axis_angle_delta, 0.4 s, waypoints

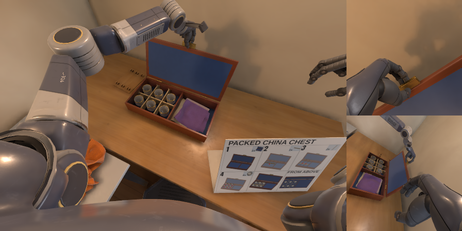R 427 -361 1198, 15 21 -97, 55 79 26, 42, tips 15 18 125, 24 75 125, 6 75 125, -10 40 66, -21 39 60. L 741 35 1096, 20 -6 -98, -94 28 -21, 11, tips 15 -36 123, 23 -61 125, 6 -62 124, -10 -41 62, -21 -39 56. Base. Head 9 59. Camera 100 9 1477, 51 8 -86, 16 -99 0

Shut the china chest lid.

right position: 0.1 0.0 0.0; gripper: 4.2; thumb: 0.0 0.0 0.0; index: 0.0 0.0 0.0; middle: 0.0 0.0 0.0; little: 0.0 0.0 0.0
left position: -0.1 0.1 -0.1; gripper: 2.0; thumb: 0.0 0.7 0.2; index: 0.0 -0.2 0.1; middle: 0.0 0.0 0.1; ring: 0.0 0.1 0.4; little: 0.0 0.0 0.3
